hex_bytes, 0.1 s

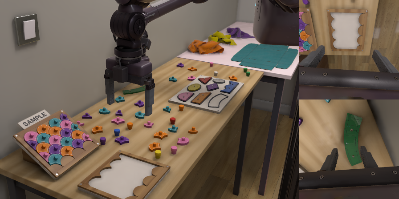R -43 558 1478, 0 100 0, -57 0 82, 51. L -48 373 814, 0 100 0, 84 0 -55, 110. Base. Camera 609, 1 40 92, 100 -1 0

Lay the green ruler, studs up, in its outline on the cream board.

81080B80C80480F8178A17FC804801800800800000800800800
